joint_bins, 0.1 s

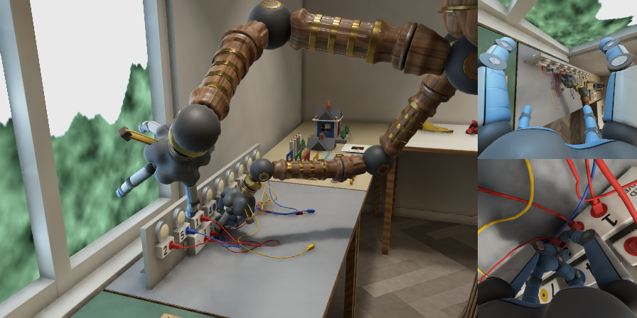R joints 22 28 -56 79 3 -66 37, 832 -86 41, 57 -1 -82, 82 -1 57, 0, tips 0 18 153, 22 -1 179, 0 -24 110, -23 1 179. L joints -5 103 112 104 -61 -114 57, 704 455 439, 61 -61 -51, 56 -13 82, 195, tips 0 110 179, 110 0 179, 0 -110 179, -110 0 179. Torso joints 424. Base. Camera 186 1275 747, 37 -88 -29, -93 -38 -3

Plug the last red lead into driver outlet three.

128 128 128 128 128 128 128 0 128 128 127 128 128 128 128 128 128 128 126 126 128 128 128 128 128 128 128 255 128 128 128 128 128 128 128 128 128 128 128 128 128 128 128 128
